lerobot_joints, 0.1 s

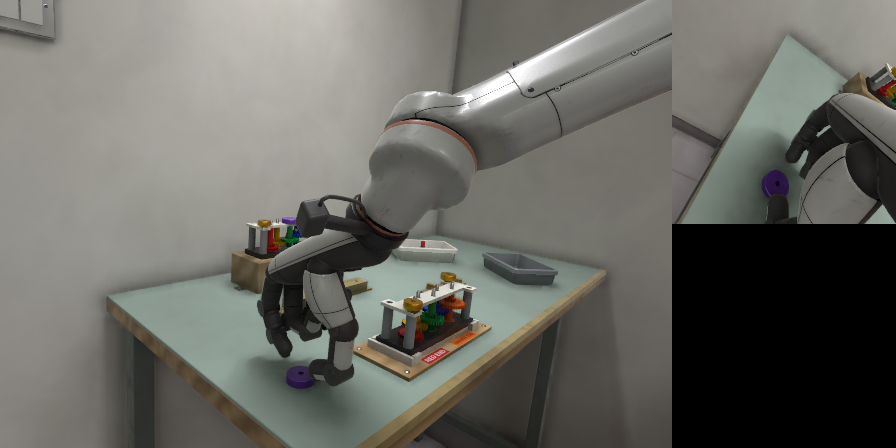R joints -62 2 117 -43 38 44, 361 471 815, -1 0 -100, 84 54 -1, 26, tips 23 34 155, 24 100 156, 9 62 105, -14 57 94, -31 55 84. Torso joints 302. Base. Camera -83 515 1065, 97 -16 -17, -15 -99 7
{"j1.pos": -62.2, "j2.pos": 2.3, "j3.pos": 116.9, "j4.pos": -43.2, "j5.pos": 37.6, "j6.pos": 44.2, "grip.pos": 19, "thumb_x.pos": 23.4, "thumb_y.pos": 33.7, "thumb_z.pos": 154.9, "index_x.pos": 23.5, "index_y.pos": 99.7, "index_z.pos": 156.3, "middle_x.pos": 9.3, "middle_y.pos": 62.0, "middle_z.pos": 105.0, "ring_x.pos": -13.9, "ring_y.pos": 56.8, "ring_z.pos": 93.8, "little_x.pos": -30.6, "little_y.pos": 55.5, "little_z.pos": 84.5, "t1.pos": 301.6, "forward.pos": 0.0, "left.pos": 0.0, "turn_left.pos": 0.0}

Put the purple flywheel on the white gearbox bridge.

{"j1.pos": -62.2, "j2.pos": 2.6, "j3.pos": 117.4, "j4.pos": -43.8, "j5.pos": 36.9, "j6.pos": 45.4, "grip.pos": 19, "thumb_x.pos": 23.4, "thumb_y.pos": 33.4, "thumb_z.pos": 154.9, "index_x.pos": 23.6, "index_y.pos": 99.9, "index_z.pos": 156.2, "middle_x.pos": 9.3, "middle_y.pos": 62.0, "middle_z.pos": 105.2, "ring_x.pos": -14.0, "ring_y.pos": 56.7, "ring_z.pos": 93.8, "little_x.pos": -30.5, "little_y.pos": 55.6, "little_z.pos": 84.1, "t1.pos": 301.6, "forward.pos": 0.1, "left.pos": 0.0, "turn_left.pos": 0.0}
